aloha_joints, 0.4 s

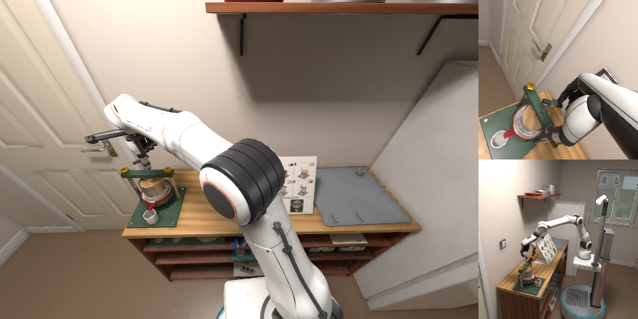R joints -45 25 74 -29 55 9, 594 499 310, 0 -1 -100, 89 46 0, 41, tips 22 25 176, 22 112 178, 9 62 105, -14 57 94, -30 55 84. Torso joints 519. Base. Camera 26 151 774, 75 -7 -65, -9 -100 0
[-0.779, 0.432, 1.286, -0.508, 0.957, 0.165, 0.30, 0.022, 0.025, 0.176, 0.022, 0.112, 0.178, 0.009, 0.062, 0.105, -0.014, 0.057, 0.094, -0.030, 0.055, 0.084, 0.519, 0.000, 0.000, 0.000]

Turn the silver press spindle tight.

[-0.805, 0.323, 1.442, -0.531, 0.912, 0.236, 0.29, 0.021, 0.026, 0.176, 0.020, 0.108, 0.178, 0.009, 0.062, 0.105, -0.014, 0.057, 0.094, -0.030, 0.056, 0.084, 0.519, 0.000, 0.000, 0.000]
